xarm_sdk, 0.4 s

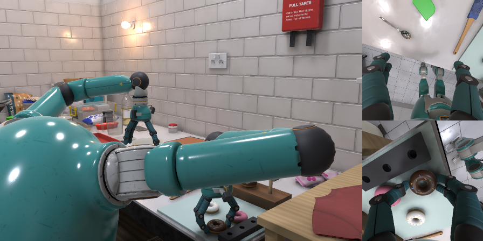R 369 -264 788, 1 1 -100, -78 63 0, 52, tips 0 -34 145, 12 35 146, -12 34 147. L 509 134 940, 0 0 -100, 0 -100 0, 126, tips 0 75 145, 12 -74 147, -12 -74 147. Base. Camera -360 -654 1246, 81 56 -19, 57 -82 -2
right.set_servo_cartesian([368.8, -264.4, 788.3, -180.0, 0.9, -129.0])
right.set_gripper_position(348)
right.move_thumb(0.0, -34.3, 145.4)
right.move_index(11.5, 34.6, 146.5)
right.move_middle(-11.5, 34.3, 146.5)
left.set_servo_cartesian([508.7, 133.6, 940.3, 180.0, 0.0, 0.0])
left.set_gripper_position(850)
left.move_thumb(0.0, 75.1, 145.4)
left.move_index(11.5, -74.0, 146.6)
left.move_middle(-11.5, -74.0, 146.6)
base.move(0.0, 0.0, 0.0)

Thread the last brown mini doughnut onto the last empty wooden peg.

right.set_servo_cartesian([368.8, -264.4, 791.4, -180.0, 0.9, -129.0])
right.set_gripper_position(241)
right.move_thumb(0.0, -31.4, 145.3)
right.move_index(11.5, 30.5, 146.5)
right.move_middle(-11.5, 31.3, 146.5)
